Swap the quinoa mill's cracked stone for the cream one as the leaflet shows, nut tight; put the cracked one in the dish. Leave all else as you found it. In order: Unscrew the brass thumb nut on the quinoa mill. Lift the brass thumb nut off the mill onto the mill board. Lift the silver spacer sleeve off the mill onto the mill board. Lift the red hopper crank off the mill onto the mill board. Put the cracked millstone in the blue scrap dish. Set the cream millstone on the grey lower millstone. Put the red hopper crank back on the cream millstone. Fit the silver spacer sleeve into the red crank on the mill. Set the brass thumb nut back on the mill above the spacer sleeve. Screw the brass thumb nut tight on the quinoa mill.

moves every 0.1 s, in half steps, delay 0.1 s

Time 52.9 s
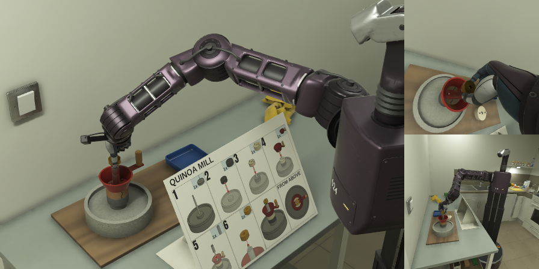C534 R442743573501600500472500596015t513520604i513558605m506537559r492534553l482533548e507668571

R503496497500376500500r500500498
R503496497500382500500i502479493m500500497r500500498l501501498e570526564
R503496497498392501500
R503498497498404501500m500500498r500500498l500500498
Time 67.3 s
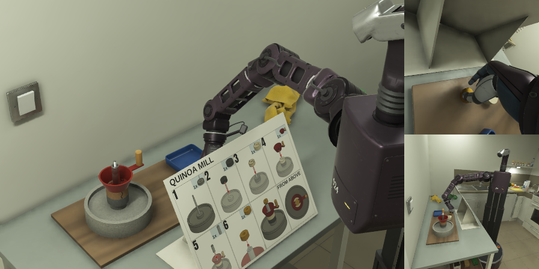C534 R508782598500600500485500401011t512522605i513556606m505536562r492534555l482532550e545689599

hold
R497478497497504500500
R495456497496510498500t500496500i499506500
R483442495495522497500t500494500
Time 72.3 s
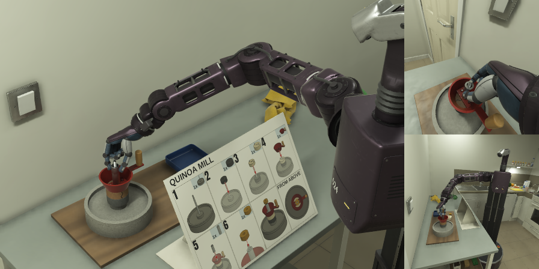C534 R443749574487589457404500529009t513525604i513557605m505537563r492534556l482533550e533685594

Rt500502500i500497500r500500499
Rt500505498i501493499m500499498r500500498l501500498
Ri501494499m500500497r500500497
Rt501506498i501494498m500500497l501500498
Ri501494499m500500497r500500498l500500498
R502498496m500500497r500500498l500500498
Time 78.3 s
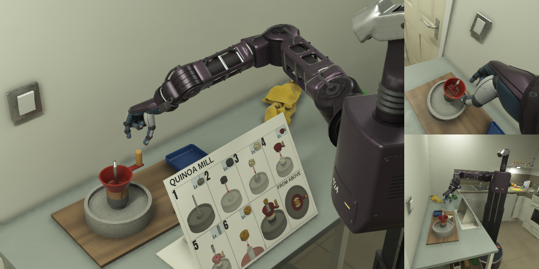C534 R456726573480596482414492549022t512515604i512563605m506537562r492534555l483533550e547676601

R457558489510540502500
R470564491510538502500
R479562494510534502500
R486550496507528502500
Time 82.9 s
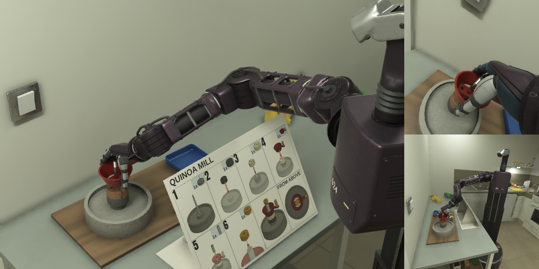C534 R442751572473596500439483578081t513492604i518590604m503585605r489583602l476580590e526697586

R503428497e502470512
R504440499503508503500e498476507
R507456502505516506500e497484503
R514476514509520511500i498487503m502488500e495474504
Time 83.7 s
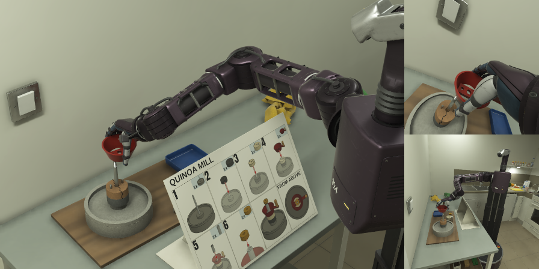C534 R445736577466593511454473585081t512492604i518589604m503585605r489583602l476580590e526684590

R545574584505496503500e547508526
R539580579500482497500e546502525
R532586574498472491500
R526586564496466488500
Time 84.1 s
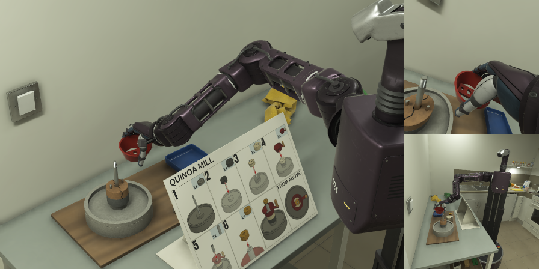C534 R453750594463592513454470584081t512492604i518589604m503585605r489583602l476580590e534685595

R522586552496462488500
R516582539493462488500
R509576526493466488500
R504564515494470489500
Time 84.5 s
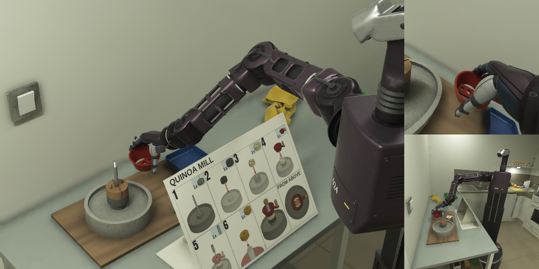C534 R458767605468595501433477571081t512492604i518589604m503585605r489583602l476580590e538687596

R504548505497478493500t498523503m501487500r502495501
R504530502498486494500
R502512499499494498500
R502502499
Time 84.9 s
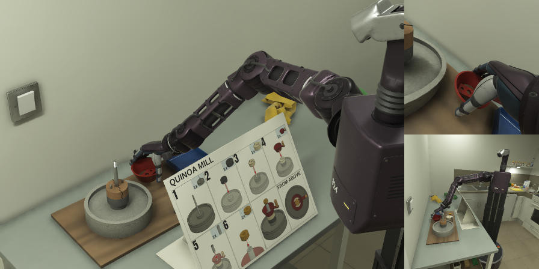C534 R459778607475596493422484560081t512492604i518589604m503585605r489583602l476580590e536692594

hold
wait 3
R500496497
R499496498
R499496498
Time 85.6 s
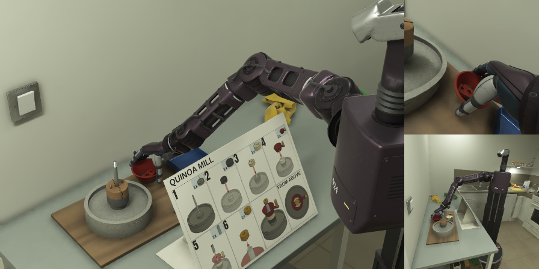C534 R459779607474596493421484559081t512492604i518589604m503585605r489583602l476580590e536693594

hold
Rt499521503i498488503r501495501l500499501
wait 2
R500510497498500504500
R500522497498500507500
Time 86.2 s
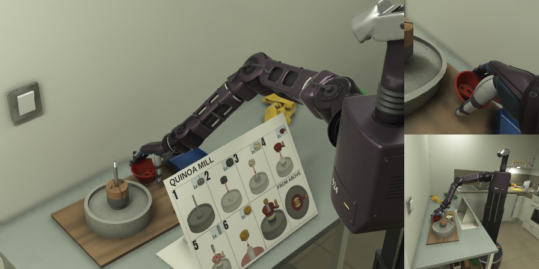C534 R458779607474596493421484559081t512492604i518589604m503585605r489583603l476580590e535693594

R502524499497500505500
R501518502
R502510499498500501500
hold
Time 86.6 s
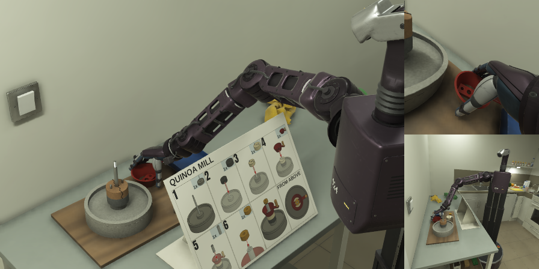C534 R458783607471595491422482560081t512492604i518589604m503585605r489583603l476580590e535697592

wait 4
Rt500510503i499494502m501493501r500497500
Rt499500500i500499500m500499500r500500501
Rt500498500i500502499m500502500r500502500l500501500
R502494499t500498500i500504498m500504500r500504500l500503499
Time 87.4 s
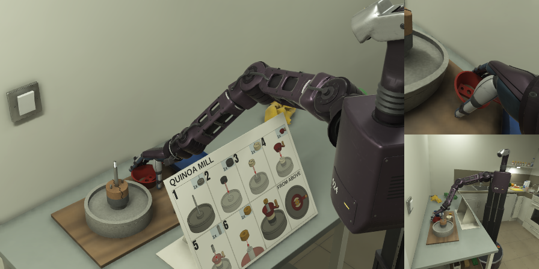C534 R458784607471595490422482560081t512489603i518590604m503585606r489584603l476580590e535698592

R506478501t500494497i500511493m500511495r500513495l500510495
R509460498503498497500t500501500i500502499m500500499r501502499l500507496
R503446487507496489500t501516504i499491504m500493501r501497501l501501500
R490440472509490480500t501527506i499483507m500488503r501500500
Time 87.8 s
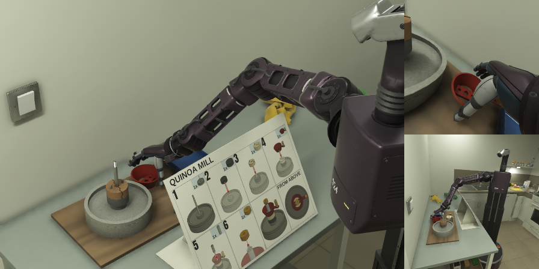C534 R459780607472595491421482559081t512485601i518598599m503593603r489593600l476586587e537694594

R475432453504482476500t500507501i500492503m500495501r500495501l500497502e478442502
R466428443497474477500t500497499i500494501m500497500r500494500e475442497
R465432441489470483500t500499500i500496501r500493501e482456497
R466440445482468491500t500514500i500490501m500495500e483472495
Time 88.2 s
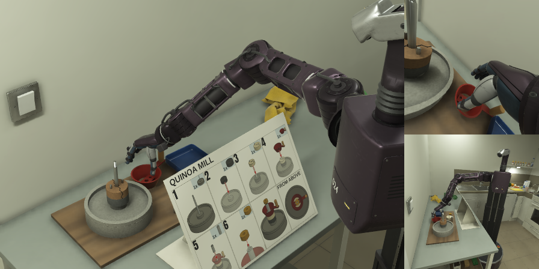C534 R455768600486599491414492550071t513500605i517584605m503583605r490586602l476583588e534683595

R470450450479468496500t500498499i500499500m500499500e488484494
R471456454478468502500e488496494
R471462454477470503500i500505499m500502500
R473468455477470506500
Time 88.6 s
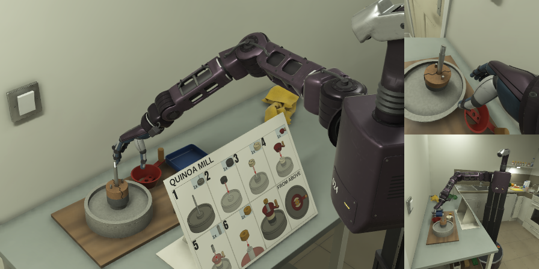C534 R449757590494597477405501531066t513501605i517580606m503581605r490582602l477582589e531679594

R476472458479472506500
R481480461482476507500
R488488469485482504500
R491496476488486504500
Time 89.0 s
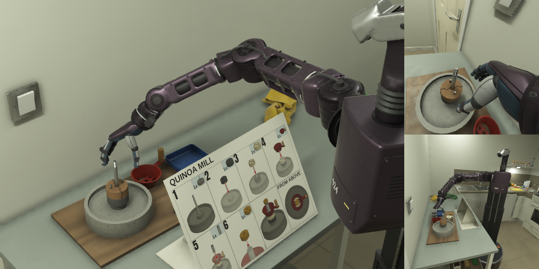C534 R444752582496593462401501513072t513497604i517582605m503582605r490582602l477582589e529683592

hold
R499500493
hold
hold
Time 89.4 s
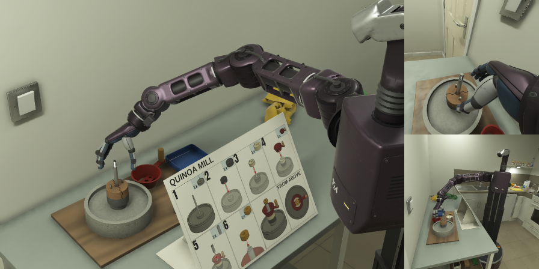C534 R443752579497590457400499507072t513497604i517582605m503582605r490582602l477582589e528685591

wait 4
R503498497
hold
R503498497
R503498497
hold
hold
R501516489
R502534480
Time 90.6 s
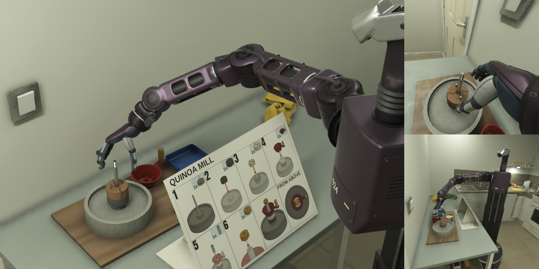C534 R443752579497590457400499507072t513497604i517582605m503582605r490582602l477582589e528685591

R501548476
R500548474
R499542477499500498500
R500532482t500507500i500494500m500494500r500494500l500495502
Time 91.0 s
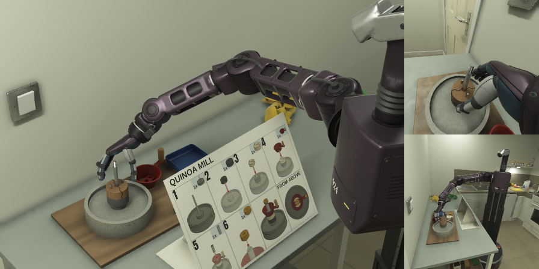C534 R443760575497590457400500507072t513497604i517582605m503582605r490582602l477582589e526690589

R501516489t500513500i500488500m500488500r500488500l500489503
Ri500488500m500488500r500488500l500490502
Rt500505500i500498500m500499500r500494500l500497500
Rt500510500i500497500m500500499l500502499
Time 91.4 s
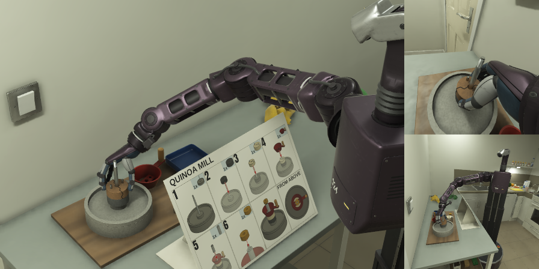C534 R443764573497590456400500507053t513507604i517573605m503573605r490572602l477570593e525692587

Rt501519498i500492500m500497499
Rt501522497i500489500m500494499l499503498
Rt501522496i500486499m500491499r500499500l499502498
Ri500485499r500497500l499499498
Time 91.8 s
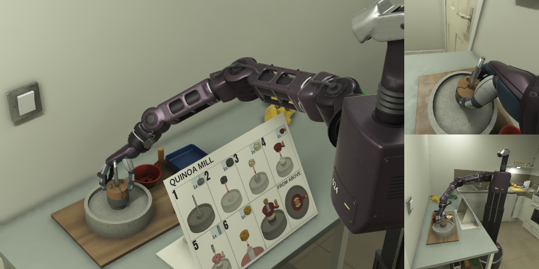C534 R443764573498590457400500507051t513510604i518574605m503574605r490570602l478569593e525692587

Rm501490499
R502484499
R502462499t502522496r500497500
R503440497
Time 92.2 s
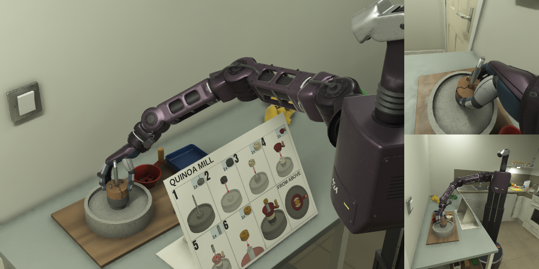C534 R443764573498590457400500506051t512510604i518573605m503573605r490568602l477568591e525692587

R503430497
R503426497
R502426496
R502428496
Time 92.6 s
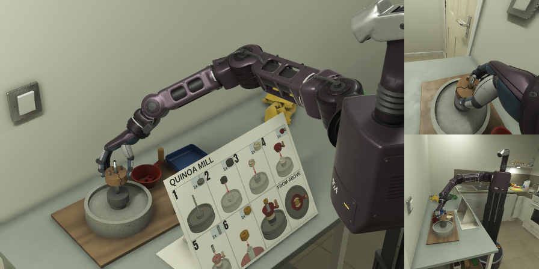C534 R443752573497590457400500507051t513509604i518573605m504573605r490567602l477568591e528685591

R502430496e512466511
R507438502500504500500
R513454510500514500500
R522474521500526500500
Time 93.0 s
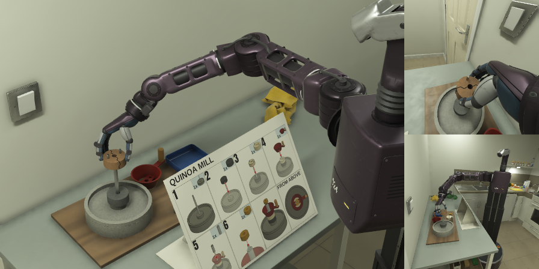C534 R443739573497590457400500507051t513509604i518573605m504573605r490567602l477568591e531678594

R531490532500536500500
R537500537500540500500
R539508538498540501500
R537512537500540500500
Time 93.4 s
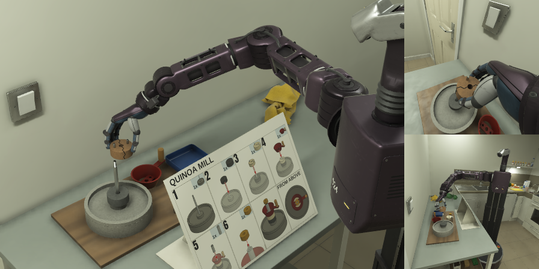C534 R448736579488590459404500529051t513509604i518573605m504573605r490567602l477568591e539676598

R536514538500542500500
R536516538500542500500
R536516538500542500500
R536518538500542500500
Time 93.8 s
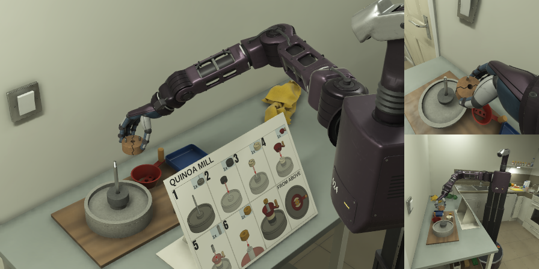C534 R454739588477590464416500554051t513509604i518573605m504573605r490567602l477568591e547676601

R535518536500542500500
R535520536500542500500
R533520538500542500500
R533522535500542500500
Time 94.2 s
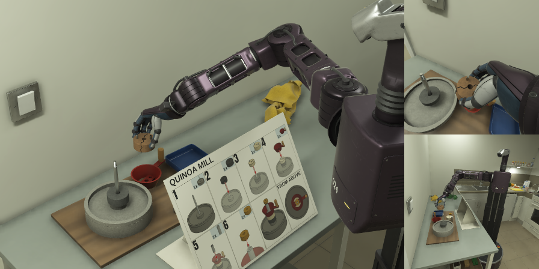C534 R461743596467590472435500576051t513509604i518573605m504573605r490567602l477568591e552677602

R533522535500542500500
R533522535500542500500
R532522536500542500500
R532524536500542500500
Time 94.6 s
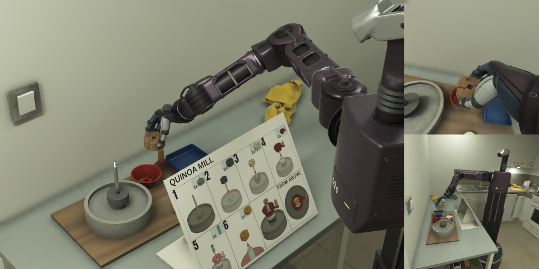C534 R467747604460590482459500591051t513509604i518573605m504573605r490567602l477568591e553677602

R531524534502540499500
R532526533500540497500
R531524532500540500500
R532526533500542500500
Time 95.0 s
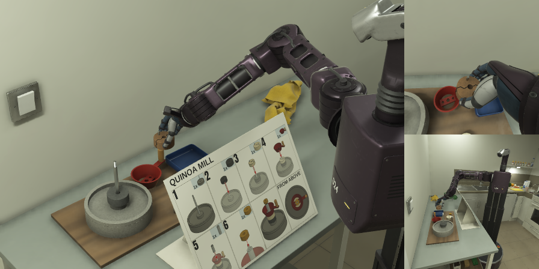C534 R473753611457590493485500599051t513509604i518573605m504573605r490567602l477568591e551677602

R529526533500542500500
R528528531502542499500
R528528531502542499500t500523496i499486499m500492499r501497499
R528530531500542500500
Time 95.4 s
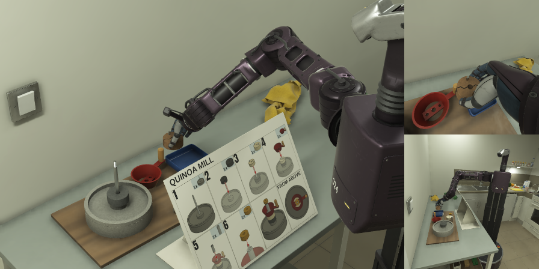C534 R479758619457590506514500599051t513509604i518573605m504573605r490567602l477568591e547679601

R528530531500540500500
R527532530500540500500
R524534527502540499500
R522536524502540499500
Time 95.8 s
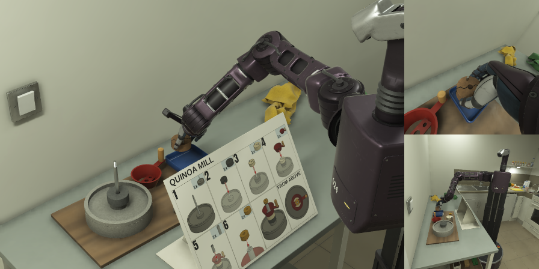C534 R484765626460590517541501591051t513509604i517572605m503573605r490567602l477568591e542681599

R516534520500538500500
R511530514500530500500e473534483
R508524506500522500500e484534487
R507516502500514500500e494528492
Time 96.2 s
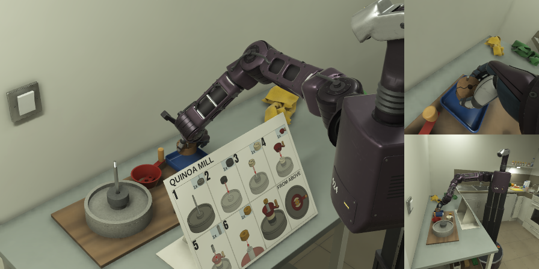C534 R487772631466590527562501578051t513509604i517572605m503573605r490567602l477568591e535686595

R503506497500508500500
hold
hold
hold
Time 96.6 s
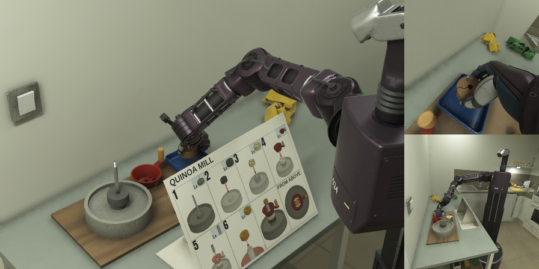C534 R488775631468590529568500574051t513509604i517572605m503573605r490567602l477568591e534690594

hold
R502518499
R502536499503500500500e494538487
R502544499
R504534499
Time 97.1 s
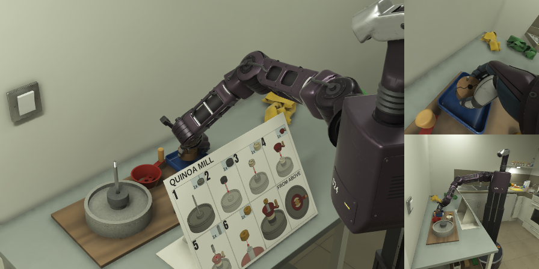C534 R488778631468590529567500574051t513509604i517572605m503573605r490567602l477568591e533692593

R503518497
hold
hold
hold
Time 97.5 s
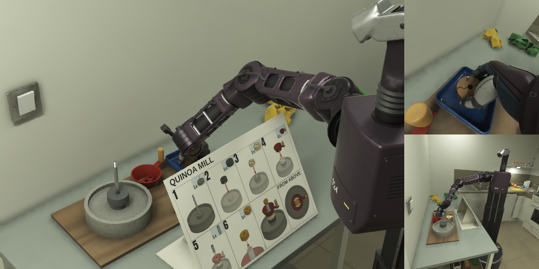C534 R488783631468590530567500574051t513509604i517572605m503573605r490567602l477568591e532697591

hold
hold
hold
R499496498
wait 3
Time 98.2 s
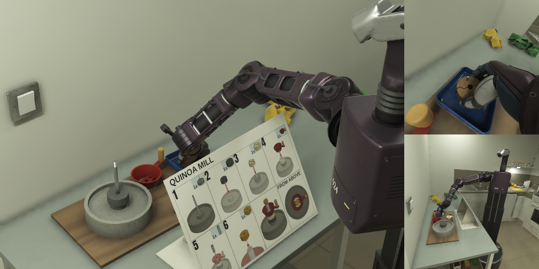C534 R488783631468590530567500574051t513509604i517572605m503573605r490567602l477568591e532697591

Rt501512499i500493500m500496500r500499500
Rt501500500i500499500m500499500r500499500
Rt500498500i500502500m500502500r500502500l500502500
R502494496t500497500i500504500m500504500r500505500l500505500
R508480491500498500500t500489500i500511500m500511500r500513500l500514497
